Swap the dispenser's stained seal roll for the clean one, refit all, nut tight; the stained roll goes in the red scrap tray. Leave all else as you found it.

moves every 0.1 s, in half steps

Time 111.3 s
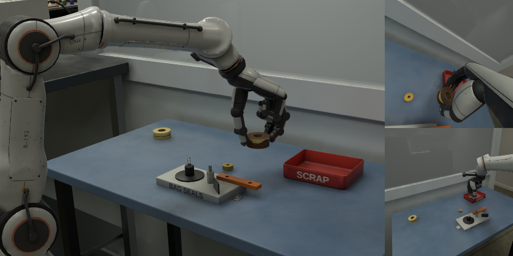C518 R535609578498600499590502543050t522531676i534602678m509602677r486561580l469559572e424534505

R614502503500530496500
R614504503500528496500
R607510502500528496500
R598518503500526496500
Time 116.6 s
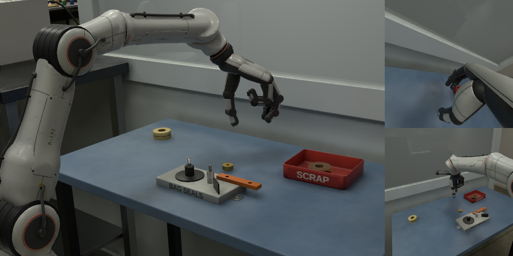C518 R532608616501600500597499526071t521520677i534613678m509613678r486557594l469555585e434540524

R406498581501488503500
R406500581501488503500
R406498581500488500500
R406500581502490501500
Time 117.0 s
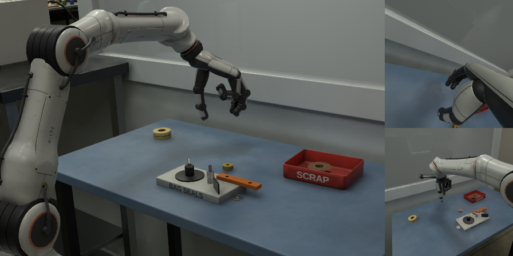C518 R512607634501600499594499534071t521520677i534613678m509613678r486557594l469555585e429541529

R406498581501490503500
R406498581501488503500
R406498581501488503500
R406500581502488501500
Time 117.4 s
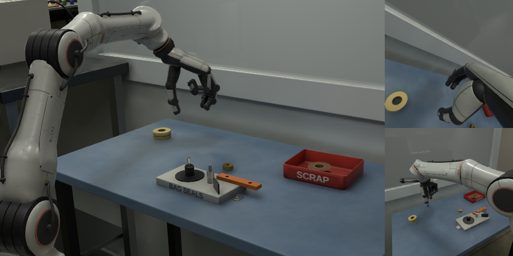C518 R491608653500600499591500541071t521520677i534613678m509613678r486557594l469555585e425544538

R409504580502488501500
R409516579502490501500
R417530571502490501500
R445542547
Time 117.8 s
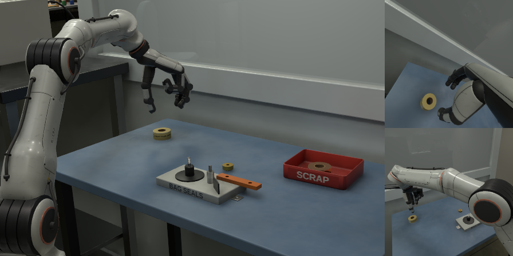C518 R474610668501600499588499547071t521520677i534613678m509613678r486557594l469555585e421551549

R474546521501496503500
R494532504
R500512500
hold
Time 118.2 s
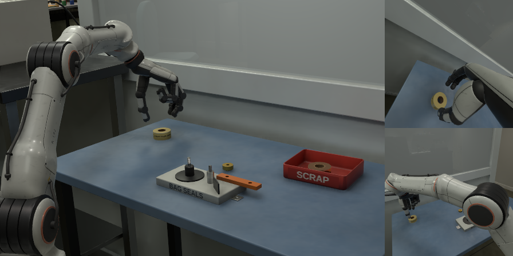C518 R468619673500600499587500550071t521520677i534613678m509613678r486557594l469555585e421552551

hold
hold
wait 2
R502498496
R503498495
